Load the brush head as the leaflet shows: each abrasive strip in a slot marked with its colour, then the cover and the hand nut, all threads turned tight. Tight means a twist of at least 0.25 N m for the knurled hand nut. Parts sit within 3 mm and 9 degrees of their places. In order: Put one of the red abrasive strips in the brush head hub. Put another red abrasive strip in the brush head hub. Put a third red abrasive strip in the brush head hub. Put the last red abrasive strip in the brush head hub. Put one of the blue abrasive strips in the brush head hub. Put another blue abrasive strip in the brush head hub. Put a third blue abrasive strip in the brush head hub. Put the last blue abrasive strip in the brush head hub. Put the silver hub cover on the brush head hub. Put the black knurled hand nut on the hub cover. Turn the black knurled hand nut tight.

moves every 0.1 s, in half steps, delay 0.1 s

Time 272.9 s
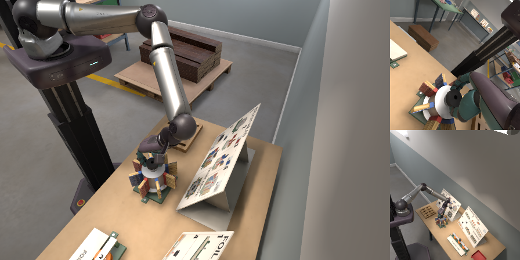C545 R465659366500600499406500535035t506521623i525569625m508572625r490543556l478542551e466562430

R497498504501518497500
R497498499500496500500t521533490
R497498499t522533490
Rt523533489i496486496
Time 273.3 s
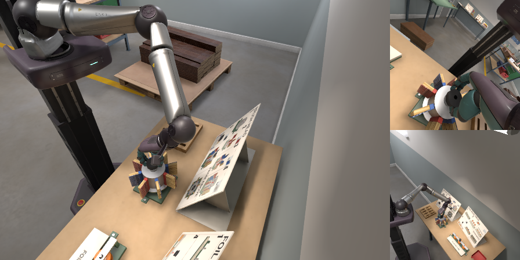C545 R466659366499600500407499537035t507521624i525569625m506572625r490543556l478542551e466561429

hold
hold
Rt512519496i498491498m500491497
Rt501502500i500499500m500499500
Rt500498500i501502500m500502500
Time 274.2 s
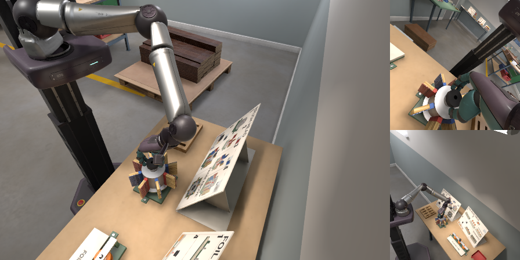C545 R465659366499600499407499536044t508516624i525574625m506576626r490543556l478542551e466561429

Rt504501501r500500505l501499505
Rt502503500m500498500r500500503l501499504
Rr500500502l501499504
Rr500500502
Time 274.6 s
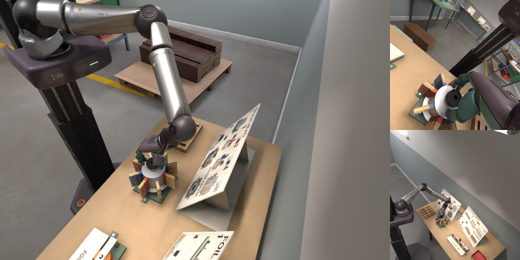C545 R465659366499600499407499537052t514513625i524580625m506580626r490541562l479540557e466561428

Rt501500500r500500502l500500502
R496492500r500500502
R496478500
R496452502498500496500r500499501
R496420502495500494500e497446530
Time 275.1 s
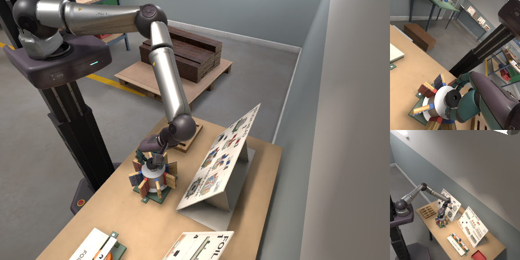C545 R465657366499600499407500537051t515514625i524580625m506579626r490541565l479539560e466559429

R495398503487500482500e491422555
R494386505478498468500
R490390507470498457500
R489400510465496450500
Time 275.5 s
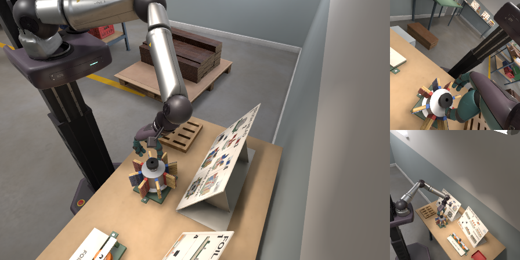C545 R466643366508599493407510536051t515514625i524580625m506579626r490540566l479539560e464549436

R490418507466496454500
R491438504474496464500
R492460502482498477500
hold
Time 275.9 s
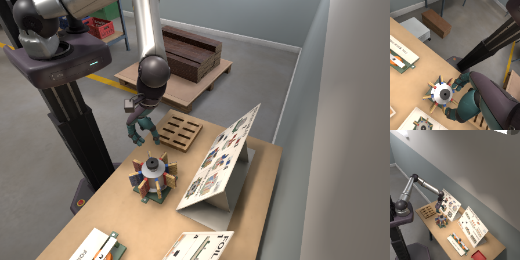C545 R466629366534591477413540530051t515514625i524580625m506579626r490540566l479539560e458532450

hold
R498496501499500498500
R498498501
hold
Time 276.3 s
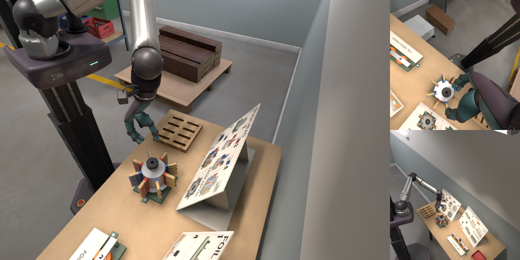C545 R465626366538588473415545528051t515514625i524580625m506579626r490540566l479539560e456529453

hold
hold
hold
hold
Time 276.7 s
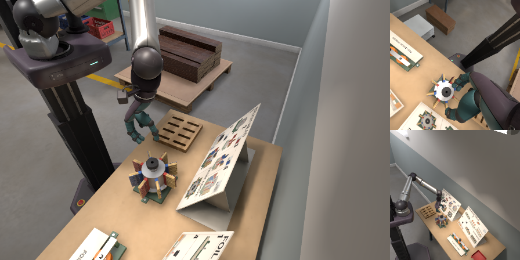C545 R466626366538588473415545528051t515514625i524580625m506579626r490540566l479539560e456529453

hold
hold
hold
hold
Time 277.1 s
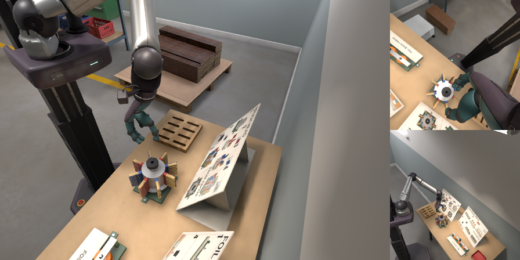C545 R466626366538588473415545528051t515514625i524580625m506579626r490540566l479539560e456529453

done
